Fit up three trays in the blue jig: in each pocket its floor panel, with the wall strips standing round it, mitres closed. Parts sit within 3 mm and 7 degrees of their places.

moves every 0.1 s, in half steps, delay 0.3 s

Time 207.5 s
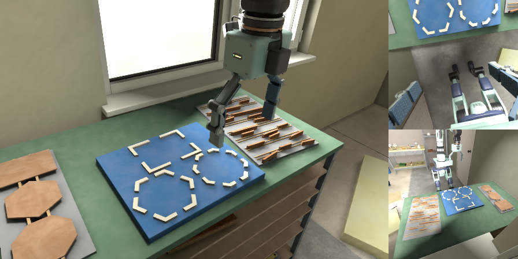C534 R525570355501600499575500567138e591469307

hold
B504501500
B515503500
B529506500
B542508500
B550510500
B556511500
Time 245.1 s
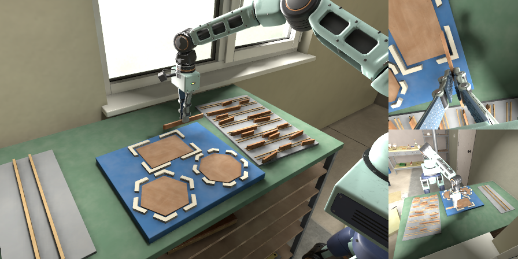C534 R491630465500600499444501583005e567527431

R442512462
R463508477500498502500
R484502491
hold
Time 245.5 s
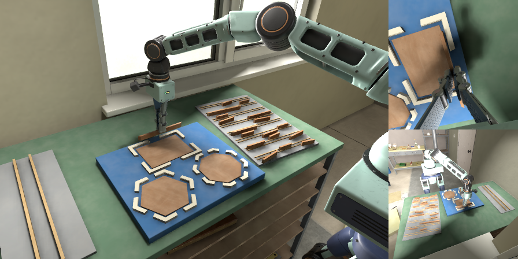C534 R474633453501600499442501581005e551537422

R500500502
R500500500
hold
hold
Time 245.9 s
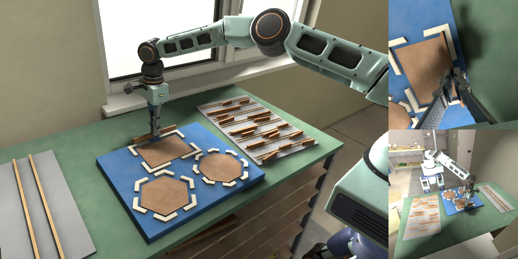C534 R469634450500600499441501581005e548540419

hold
R498500502
hold
hold
hold
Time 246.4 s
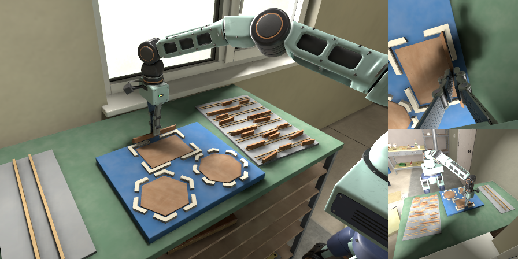C534 R469634450500600499441501581005e548540419

R502504498502500498500
R501508496
R501514496
R502516500
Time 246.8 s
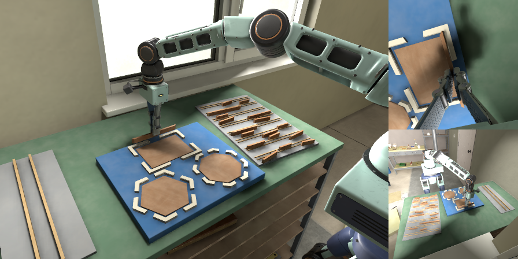C534 R469634450500600499441501581005e547541419

R500518500
R498516500
R498510500
R498504502
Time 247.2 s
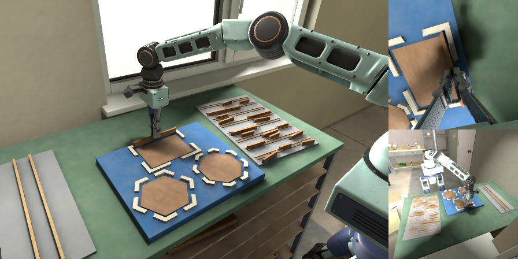C534 R469637450501600499441501581005e547542418

R498504502
R498508500
R500506500
R500504500
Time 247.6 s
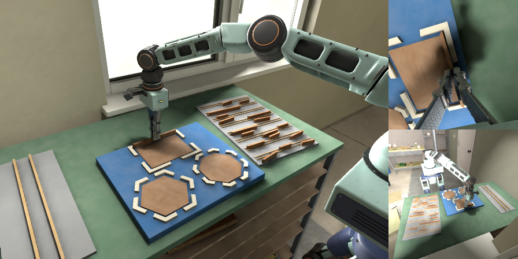C534 R469639450501600499441501581005e546544418

hold
hold
hold
R500500500500500500511
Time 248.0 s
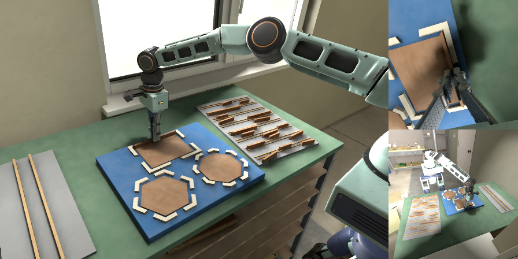C534 R469640450501600499441501581005e546545418

hold
hold
hold
R500496500
R500490500
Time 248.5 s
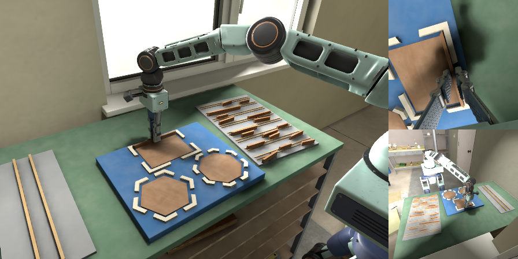C534 R469640450501600499441501581017e546545418

R504482501e507488507
R511472504e517478513
R529472515
R552476529500502500500
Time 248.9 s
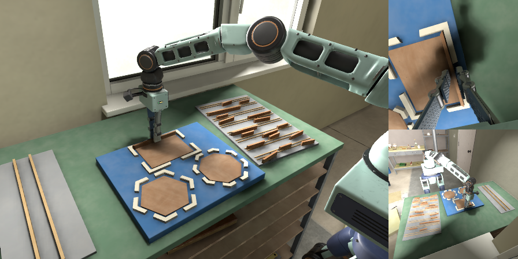C534 R469640450501600499441501581017e546544418

R577484542500504500500
R596492553
R605496557500504500500
R611496560
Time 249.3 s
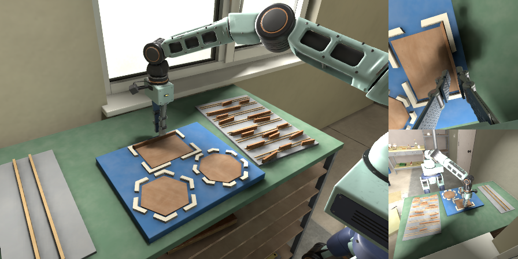C534 R475634453501600500441500581017e552537423

R611494560498504498500
R609494560498504498500e577476532
R611496560500504498500e579478528
R609496560500504500500
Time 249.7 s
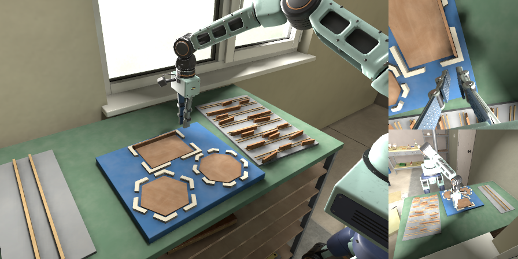C534 R497633466500600501443500582017e569525431

R609498558500504500500
R609502560500504498500
R609506558500504498500
R609508560500504500500
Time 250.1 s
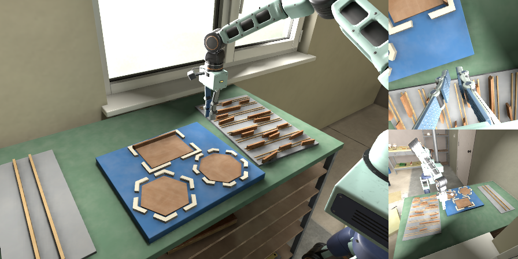C534 R521631479500600500446500584017e586519437

R609512560500504500500
R607516559500504498500
R602520555500504498500e558524515
R593522549500504500500
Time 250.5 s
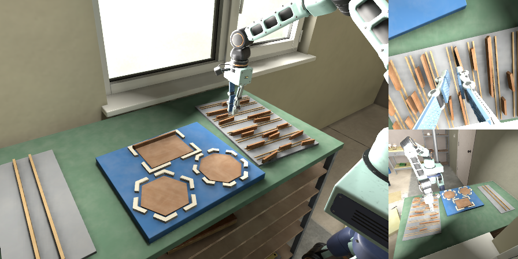C534 R546632492500600500449500586017e601518440

R577518542
R550512527
R527508515
hold
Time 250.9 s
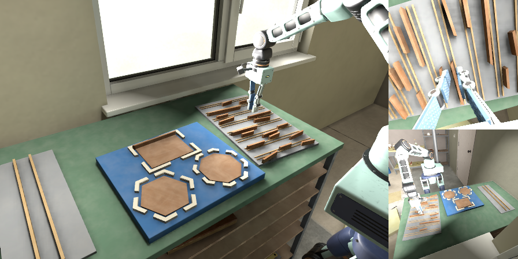C534 R566636503500600499451501587017e614523444

R502500502
hold
hold
R500514500500502500500
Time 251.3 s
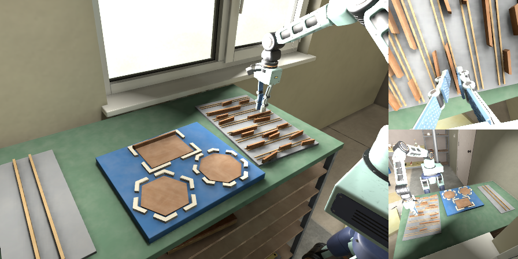C534 R576639509500600499451501587017e617525445

R500526500
R500526500
R500520500500500500483
R500510500
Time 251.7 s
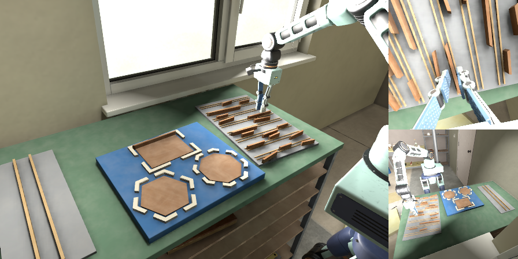C534 R576640509500600500452500588017e617526445

hold
hold
hold
hold
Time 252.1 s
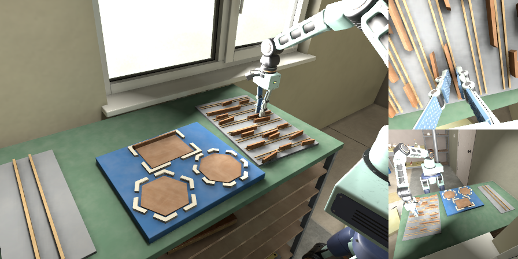C534 R576644509500600499452501588015e616529446

hold
R500492500
R500480500
R498464498
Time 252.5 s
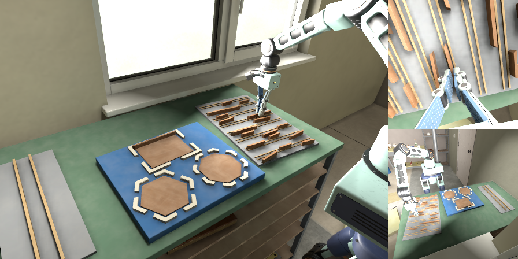C534 R576644509500600499452501588005e616528446

R493454495500504500500
R479454486500512500500
R460460471500520500500
R438476453500530500500
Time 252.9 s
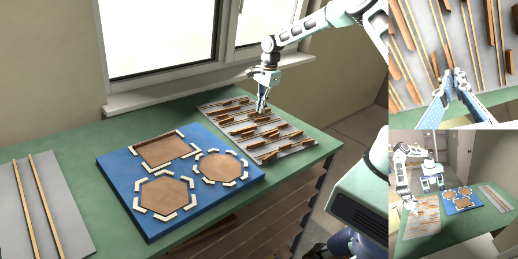C534 R576639509500600500452500588005e617526445

R417486441500542500500
R408492434498546500500e446474482
R403494431498548500500e441476479
R403494431498550500500e434478476
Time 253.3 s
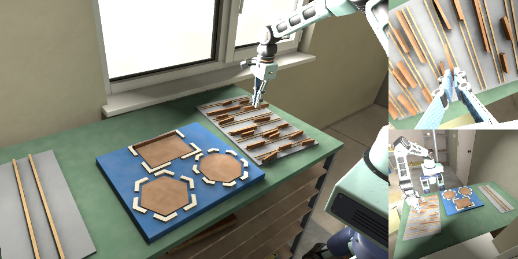C534 R567631502500600500466500594005e612517441

R403494431500550500500e434480474
R400496428500552500500
R400498428500550500500
R403500429498550502500
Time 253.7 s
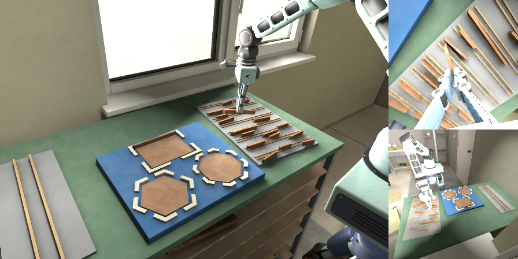C534 R546630487500600500502500600005e599511436

R405504431498550502500
R403508431500550500500
R403512431500550500500
R412514436500546502500
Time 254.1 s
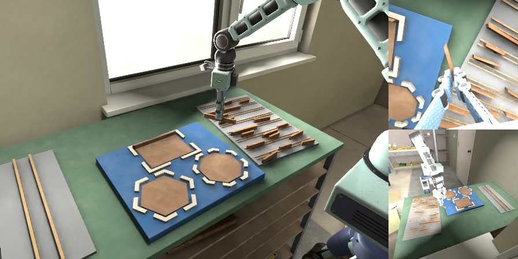C534 R525629471500600500540500592005e583509429

R422516444500540502500
R443512460500528502500
R464508474500518500500
R486502489
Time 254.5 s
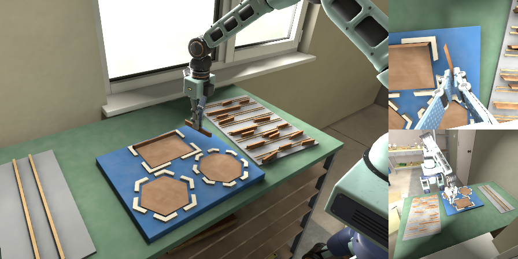C534 R504632456500600499570500571005e566511421

R495502497500502502500
R500500502
hold
hold
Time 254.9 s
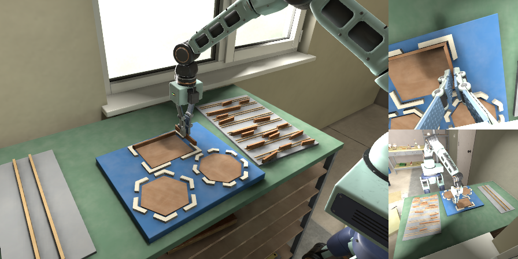C534 R495634450501600500580500559005e559514417

R502504502498500498500
R504510501
R502514502500500498500
R500518500
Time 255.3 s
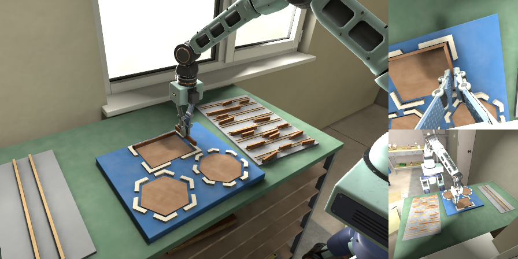C534 R495634450499600500581501559005e560513417

R498518500
R498516500
R498508500
R502504502
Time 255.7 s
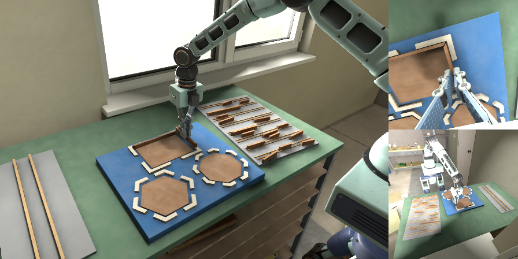C534 R496637450501600499581500559005e559516418

R502504502
R502508500e503506507
R500508500
R500506500
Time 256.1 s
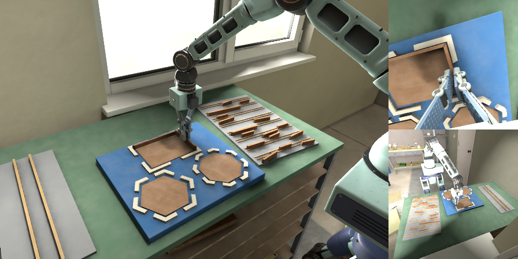C534 R496639450501600499581500559005e558517419

hold
hold
hold
R500500500500500500511
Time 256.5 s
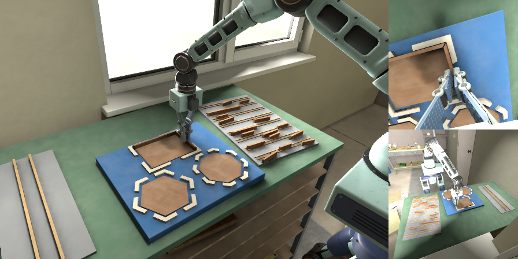C534 R496640450501600499581500559005e558518420

hold
hold
hold
R500496500
R500490500
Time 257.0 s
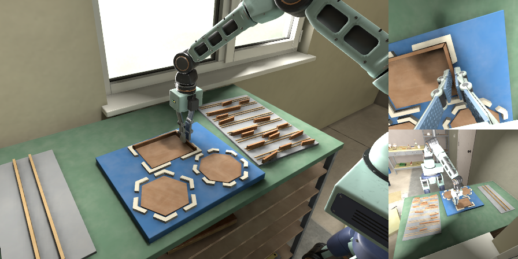C534 R496640450501600499581500559014e558518420

R500482502
R505474507500496500500
R515472524500484500500
R529474545500472500500
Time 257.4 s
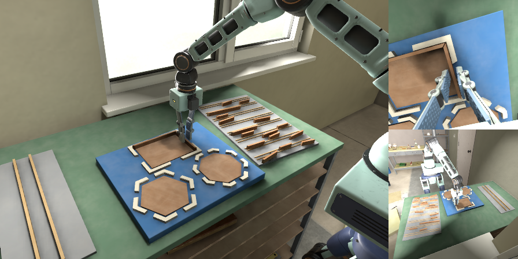C534 R496639450501600499581500559017e559517419

R546482569500458498500
R558490589502446498500
R564496598502440500500
R569494603502436500500
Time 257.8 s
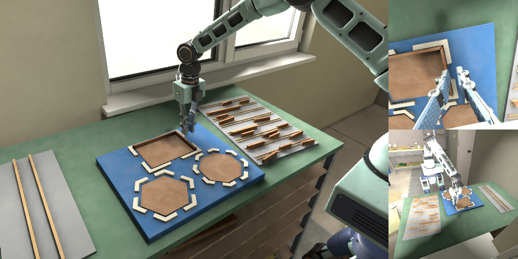C534 R499634456501600499573500568017e563515421

R568496601502436500500
R566500601502436500500
R564508600502438500500
R566514601504436499500
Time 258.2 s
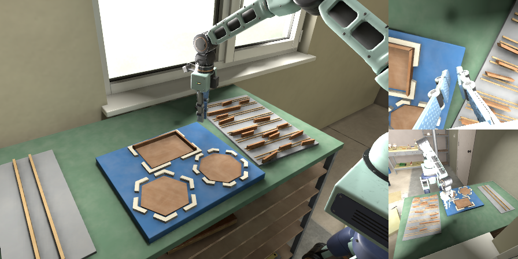C534 R513632476501600501537499593017e574518431

R561520592504440499500
R555524585502446500500
R546524569502456500500
R531520545502470500500
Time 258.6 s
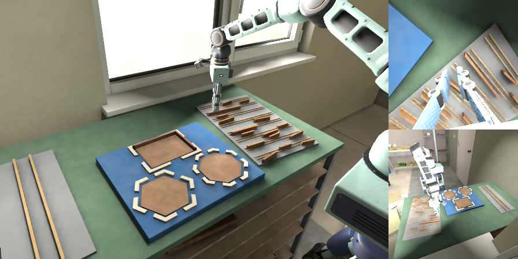C534 R527633499500600502489498599017e584528440

R515510524502484500500
R504504511502494500500
hold
hold
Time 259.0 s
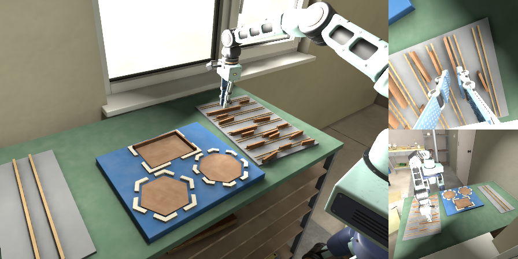C534 R537638514499600502458498591017e587540445

hold
R500514500500500502500
R500526500
R500528500
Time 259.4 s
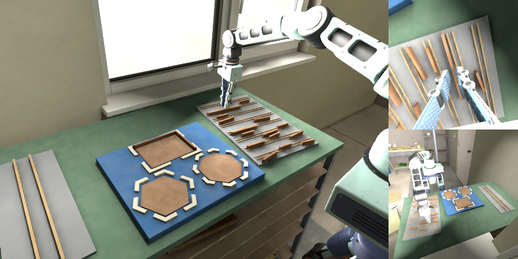C534 R538638515499600503455497589017e587542445

R498520500500500500483
hold
R500502500
hold
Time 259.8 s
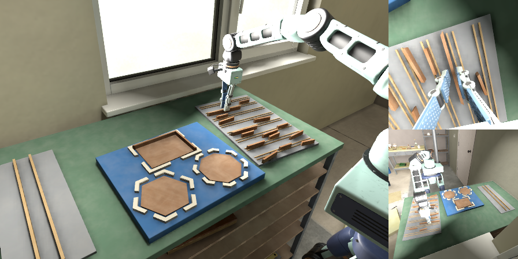C534 R538643515498600503455497589017e587544445

hold
hold
R500498500
R500492500
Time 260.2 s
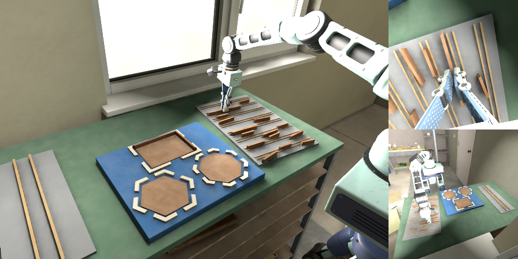C534 R538644515498600503455497589006e587545445

R500482500
R500466498
R497454494500504500500e510472498
R490452480498520500500
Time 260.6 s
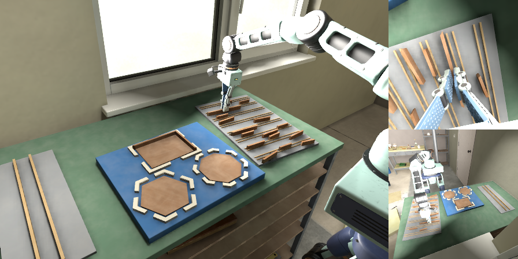C534 R538643515498600503455497589005e587544445

R478460459498536500500
R463474438498558500500
R454486419498576500500
R450492408498586500500
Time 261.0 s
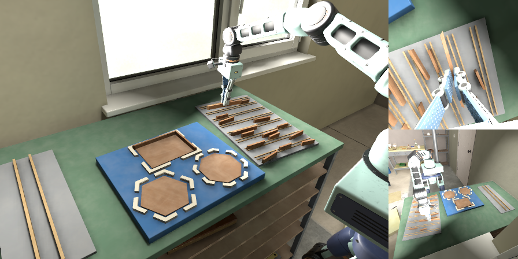C534 R537636514498600503458496591005e589538445

R447494406498588500500
R447496404496590501500
R444496403496594501500
R446494402498594500500
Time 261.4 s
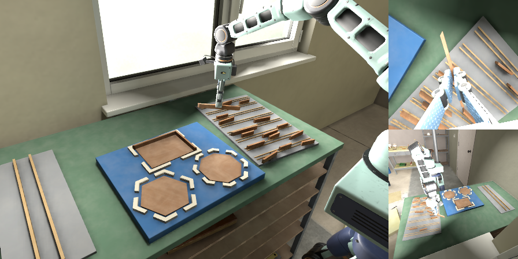C534 R529631499500600503506497600005e584523438

R447494404498590500500e456466452
R445498405498592502500
R444500403498594502500
R447502404498592502500
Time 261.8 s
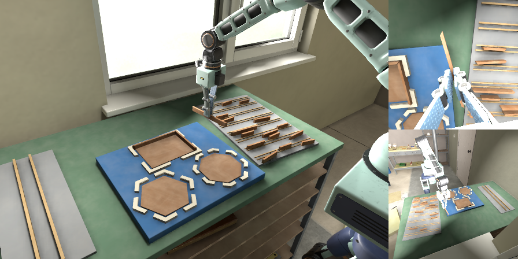C534 R516629475502600501574498567005e573513427

R447504404498592502500
R446510402498592502500
R445512407500588500500
R448514412500584500500
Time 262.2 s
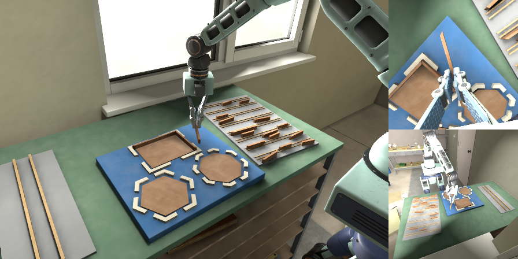C534 R504629454501600500600499503005e563507415

R457514423500574502500
R471512445500554502500
R481506467500532502500
R491504485500516500500e497502494
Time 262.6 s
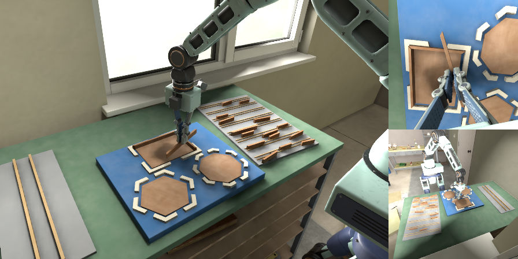C534 R492632433501600500580499440005e551506400

R497500496
R500500500
hold
hold
